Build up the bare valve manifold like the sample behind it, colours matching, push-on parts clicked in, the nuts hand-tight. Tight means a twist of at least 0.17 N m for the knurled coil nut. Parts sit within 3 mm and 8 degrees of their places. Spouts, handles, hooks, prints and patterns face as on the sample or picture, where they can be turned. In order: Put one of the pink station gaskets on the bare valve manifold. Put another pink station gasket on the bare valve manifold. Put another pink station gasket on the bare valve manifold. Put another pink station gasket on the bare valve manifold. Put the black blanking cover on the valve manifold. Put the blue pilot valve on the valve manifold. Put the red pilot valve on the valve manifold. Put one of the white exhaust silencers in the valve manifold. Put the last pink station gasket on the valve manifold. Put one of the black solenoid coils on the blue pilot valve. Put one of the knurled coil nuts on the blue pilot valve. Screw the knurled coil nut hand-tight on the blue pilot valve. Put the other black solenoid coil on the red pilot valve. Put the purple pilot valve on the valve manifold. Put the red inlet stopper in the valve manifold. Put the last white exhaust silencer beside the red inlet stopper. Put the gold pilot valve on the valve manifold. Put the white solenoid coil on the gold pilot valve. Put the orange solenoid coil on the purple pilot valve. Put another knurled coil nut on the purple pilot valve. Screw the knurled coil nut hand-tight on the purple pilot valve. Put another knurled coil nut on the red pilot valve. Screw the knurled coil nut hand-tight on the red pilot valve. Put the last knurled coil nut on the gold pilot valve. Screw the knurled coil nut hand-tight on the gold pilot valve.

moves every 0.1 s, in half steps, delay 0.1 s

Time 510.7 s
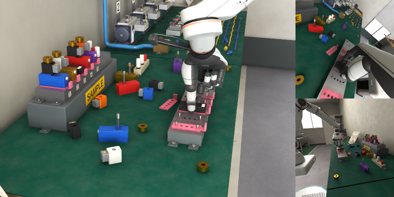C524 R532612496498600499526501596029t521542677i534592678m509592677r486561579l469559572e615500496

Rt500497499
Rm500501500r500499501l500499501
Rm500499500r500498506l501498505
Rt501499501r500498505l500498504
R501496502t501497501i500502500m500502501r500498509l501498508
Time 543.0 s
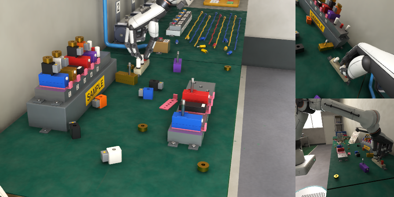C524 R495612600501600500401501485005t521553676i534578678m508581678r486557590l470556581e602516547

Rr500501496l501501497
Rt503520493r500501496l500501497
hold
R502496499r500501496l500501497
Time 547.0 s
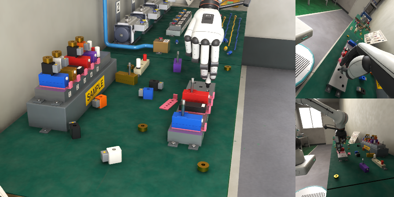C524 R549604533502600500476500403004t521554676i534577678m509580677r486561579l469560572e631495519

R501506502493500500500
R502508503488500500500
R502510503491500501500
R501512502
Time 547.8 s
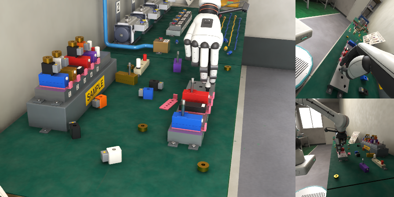C524 R549607533502600494476494403004t521554676i534577678m509580677r486561579l469560572e627496522

R501508502
R503508501
R502508499
R502508499
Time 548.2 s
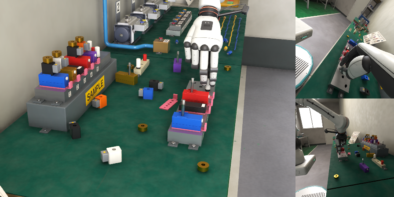C524 R549609533502600494476494403004t521554676i534577678m509580677r486561579l469560572e626497523

R502508499
R500498500
Rt504525491i496485494
hold
hold
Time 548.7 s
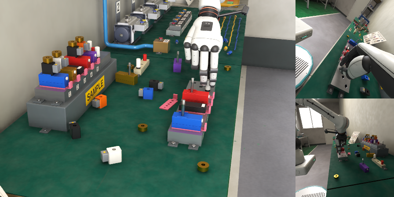C524 R549610533502600494476494403004t521554676i533578678m508580677r486561579l469560572e626497523

R501500502
hold
hold
R500498500
R500496500
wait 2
R501498502t502516495i498490497m500491496
R501500502t500503499i500498499m500498499
Rt500499500i500501500m500501500
Rt500498500i500501500m500501500
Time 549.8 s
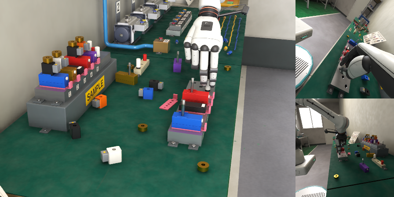C524 R549610533502600494476494403006t521553676i534579678m509581678r486561579l469560572e626497523

Rt500498500i499502500m500502500
Rt500497500i499502500m500502500
Rt500497500i499504500m500503500
Ri499503500m500503500
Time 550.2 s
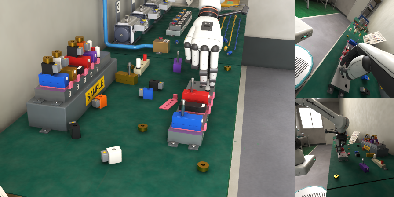C524 R549610533502600494476494403010t521551676i533581679m508583678r486561579l469560572e626497523

Ri500503500m500503500
Ri500502499
R500496500t500498500i500505499m500502500r500499502l500499502
R500482500i500504499m500501500
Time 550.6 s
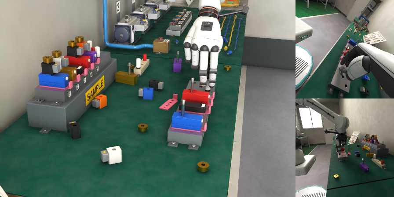C524 R549610533502600494476494403015t521549676i533585678m508586678r486561579l469560572e626497523

R496470498t500498500i501502500r500497508l501497507
R475464497502506499500r500498505l502496506
R448472497504514500500t500499500r500498509l501498507
R426498494504520500500r500499507l501499506
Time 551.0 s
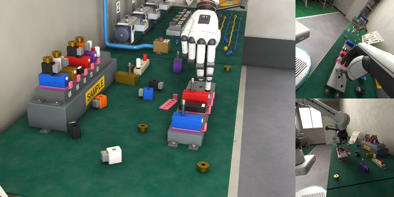C524 R545604533502600495473495404019t521547676i534588678m508587678r486558586l470556579e627496522

R415524492506526501500r500499506l500501504
R420540493506524501500l500500503
R435538494507518503500
R457532496505512504500r500500501
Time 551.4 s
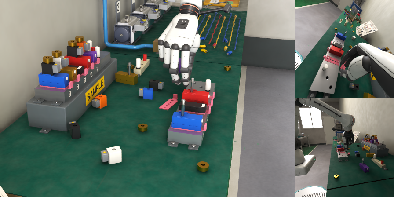C524 R528609532503600498458500409020t521546676i534587678m508587678r486557593l469556584e619499524

R477524498l501500500
R493514500500502504500
hold
hold
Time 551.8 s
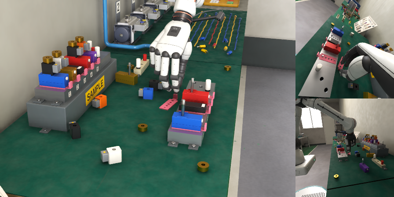C524 R523614531502600500454500411020t521546676i534587678m508587678r486557594l470556584e615501525

hold
R502510503
R502520503501502502500
R503524501
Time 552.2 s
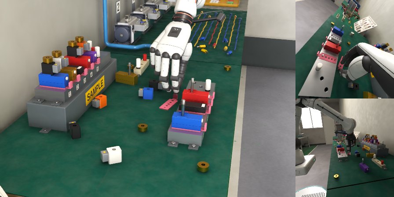C524 R523615532501600500454500411020t521546676i534587678m508587678r486557594l470556584e615501525

R502522499
R502518499
R503514501
hold
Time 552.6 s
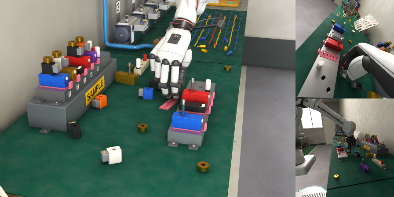C524 R523620531501600500453500412020t521546676i534587678m508587678r486557594l470556584e613502526

hold
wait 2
Rt500501500i500499500m500498500
Rt500503500i500496500m500496500
hold
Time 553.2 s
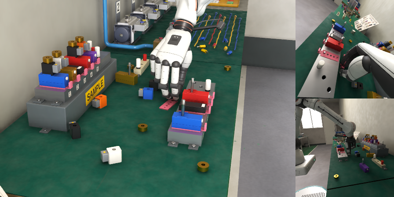C524 R523620532500600500453500412020t521546676i534587678m508587678r486557594l470556584e613502526

Rt500503500i500496500m501496500
Rt500503500i500496500m501496500
Ri500496500m500496500
Rt500503500i500496500m500495500
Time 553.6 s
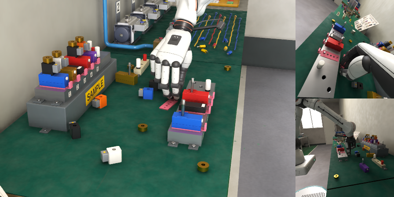C524 R523620532500600500453500412011t521550676i534582678m509582678r486557594l470556584e613502526

Rt500503500i500496500m500495500
Ri500496500m500495500
Rt500503500i500496500m500496500
Rt500499500i500499500m500499500
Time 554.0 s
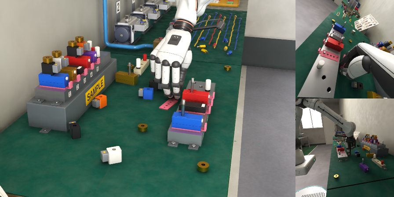C524 R523620531500600500453500412003t521553676i534577678m509576678r486557594l470556584e613502526

Rt501506498i499498499m500498498r500500498l500500499
Rt501512496i498496498m499495497r500500496l500500496
Rt502517494i498494497m499493496r500500496l501500496
Rt501513496i499495498m499494497r500500496l501501496
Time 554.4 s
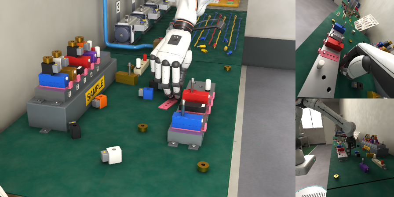C524 R523620531500600500453500412000t522554676i533576678m509575677r486557592l470556583e613502526

Rt501509497m500495498r500500496l501501496
Rr500500496
Rr499501496l500501497
Rr499501496l500501497
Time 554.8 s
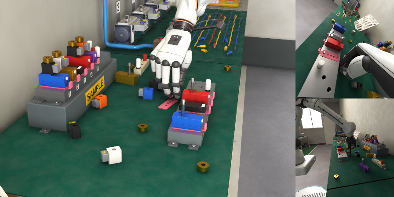C524 R523620532500600500453500412000t522555675i534576677m509575677r486557587l470557578e613502526

hold
R502486499i499496499r500501496l500501497
R502468499
R503442501
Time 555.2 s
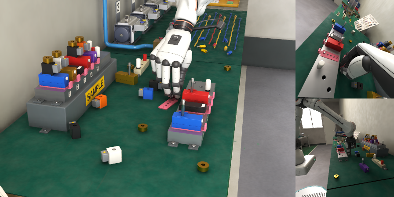C524 R523620531500600500453500412000t522555676i534576677m509575677r486558583l469558575e613502526

R502424496500502500500r500502498l500501499
R503412475500516500500t500510497i499495498l500501499
R504416450499530498500t501512496i499494497m499494497
R497438434500544500500t501513496m499493497r499502499
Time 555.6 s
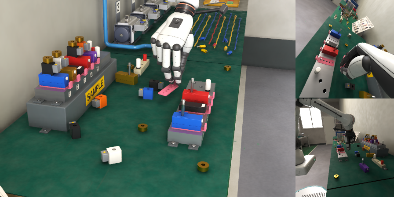C524 R523605529500600500449500414000t522555675i534576678m509575678r486560580l469559573e621498521

R486468429502552499500t501514495i498494497m499493496
R486486429500554500500i498494498
R492490434499552503500
R502492442499548503500
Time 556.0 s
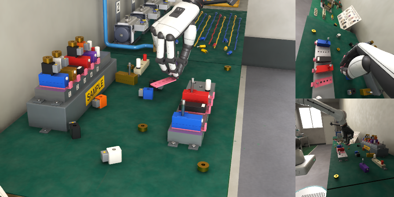C524 R521596515502600501422502438000t521556675i533576677m509575677r485561579l469560572e635494512

R513496449501540502500
R519498455501536502500
R524496459501534502500
R531494462501532502500
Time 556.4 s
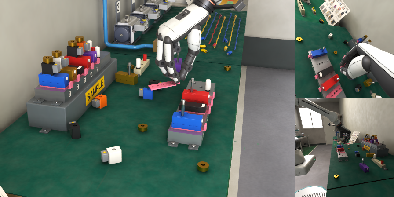C524 R522595504501600501407502463000t522556675i533576677m509575677r485561579l469560572e647493509

R533496466500528500500
R533496466500526500500
R533500466500526500500
R534502464500526500500
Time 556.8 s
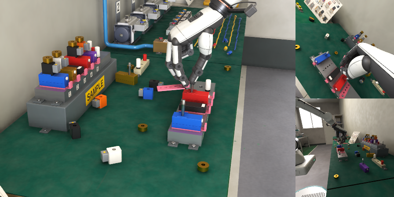C524 R529594495501600501401501488000t522556675i533576677m509575677r485561579l469560572e658493509

R537506461499528498500
R537506461499528498500
R535520462499528498500
R530542460500528500500
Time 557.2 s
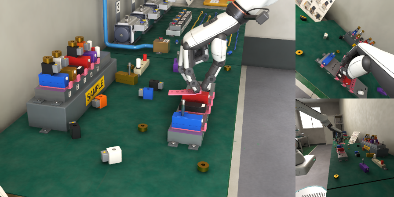C524 R536595488500600501400500506000t522556675i533576677m509575677r485561579l469560572e664494512

R519552467500522500500
R510544482
R504528495499502498500t500513496i498492497
Rt499510497i499494498m500494498
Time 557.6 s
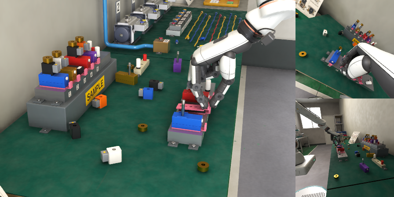C524 R541604480500600501403499524000t522556675i533576677m509575677r485561579l469560572e659494513

Rt499508498i499495498m500496498
hold
hold
Rt500509497i499496499m499495498
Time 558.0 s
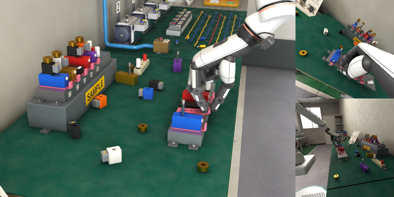C524 R541606480500600501403500524000t521555676i534576677m509575677r485561579l469560572e659494513

R501500502
R501504502501500502500
R501510502503500505500
R500510500503500505500t500509497i499494498m500494497
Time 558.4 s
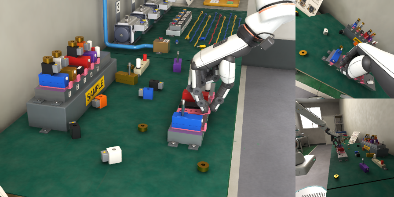C524 R541606480500600501403500524000t521555676i534576678m508575678r485561579l469560572e658494513

R500508500
R501508502
R501508502
R501510502
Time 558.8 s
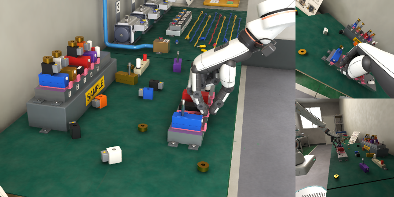C524 R541609480498600503403497524000t521555676i534575678m509575678r485561579l469560572e657494513

R501510502
R501510502
R500510500
hold
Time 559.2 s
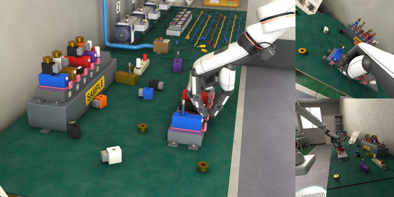C524 R541611481498600502403497524000t521555676i534575678m509575678r485561579l469560572e656493512

hold
R501498502
hold
hold
